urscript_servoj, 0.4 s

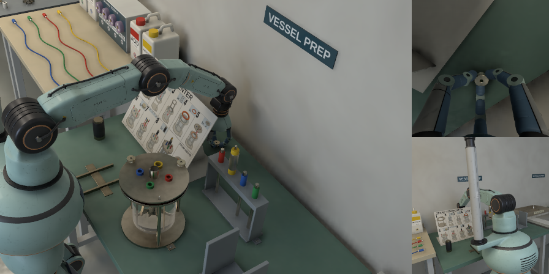R joints -3 73 47 0 56 -12, 671 36 795, 0 1 -100, 97 24 1, 19, tips 0 -15 146, 16 10 146, -16 9 146. Torso joints 314. Base. Camera -228 -1088 2036, 46 61 -65, 84 -54 8
servoj([-0.0482, 1.2679, 0.8144, 0.0076, 0.9741, -0.2011])
rq_move(221)
set_thumb([0.000, -0.015, 0.146])
set_index([0.016, 0.010, 0.146])
set_middle([-0.016, 0.009, 0.146])
set_torso([0.314])
set_base([0.000, 0.000, 0.0000])

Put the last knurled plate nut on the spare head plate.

servoj([-0.0481, 1.2549, 0.8256, 0.0082, 0.9744, -0.2018])
rq_move(248)
set_thumb([0.000, -0.003, 0.140])
set_index([-0.001, 0.000, 0.137])
set_middle([-0.001, 0.000, 0.137])
